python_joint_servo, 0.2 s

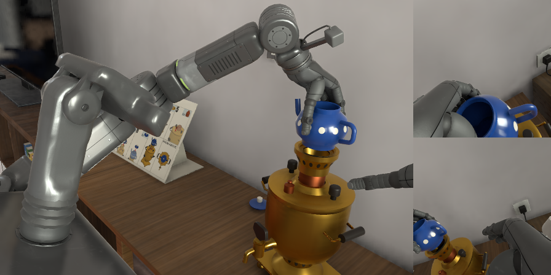R joints 90 66 -16 112 -87 83 -93, 496 -264 405, 24 84 -48, 95 -31 -7, 96, tips 15 -12 123, 21 106 124, 4 106 125, -13 107 122, -28 104 102. L joints 136 0 -73 48 81 -88 53, 643 -66 397, -1 -24 -97, -100 3 1, 96, tips 16 14 122, 21 -98 125, 4 -99 126, -12 -94 122, -27 -93 108. Torso joints 106. Camera -2 -432 652, 61 69 -39, 76 -65 4
right.servo_j([1.574, 1.156, -0.281, 1.963, -1.514, 1.445, -1.627])
right.gripper.move(0.096)
right.move_thumb(0.015, -0.012, 0.123)
right.move_index(0.021, 0.106, 0.124)
right.move_middle(0.004, 0.106, 0.125)
right.move_ring(-0.013, 0.107, 0.122)
right.move_little(-0.028, 0.104, 0.102)
left.servo_j([2.375, -0.003, -1.276, 0.834, 1.410, -1.535, 0.927])
left.gripper.move(0.096)
left.move_thumb(0.016, 0.014, 0.122)
left.move_index(0.021, -0.098, 0.125)
left.move_middle(0.004, -0.099, 0.126)
left.move_ring(-0.012, -0.094, 0.122)
left.move_little(-0.027, -0.093, 0.108)
torso.move(0.106)

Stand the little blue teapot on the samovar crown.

left.servo_j([2.375, 0.003, -1.274, 0.842, 1.410, -1.538, 0.930])
left.gripper.move(0.083)
left.move_thumb(0.013, -0.003, 0.124)
left.move_index(0.020, -0.077, 0.127)
left.move_middle(0.005, -0.087, 0.126)
left.move_ring(-0.012, -0.089, 0.122)
